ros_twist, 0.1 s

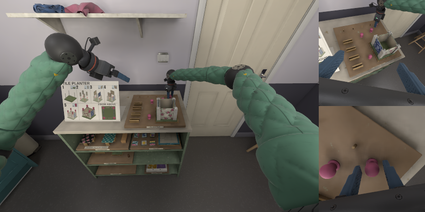R 1009 -290 51, 0 0 -100, 57 -82 0, 44. L 676 77 411, 53 -53 -66, -69 -72 2, 110. Base. Camera 151 -17 622, 78 -15 -61, -19 -98 0

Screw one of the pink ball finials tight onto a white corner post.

right_twist: {linear: {x: 0.000, y: 0.000, z: 0.000}, angular: {x: 0.00, y: 0.00, z: 0.00}}
right_gripper: {position: 0.004}
left_twist: {linear: {x: 0.000, y: 0.000, z: 0.000}, angular: {x: 0.00, y: 0.00, z: 0.00}}
left_gripper: {position: 0.110}
cmd_vel: {linear: {x: 0.000, y: 0.000}, angular: {z: 0.00}}
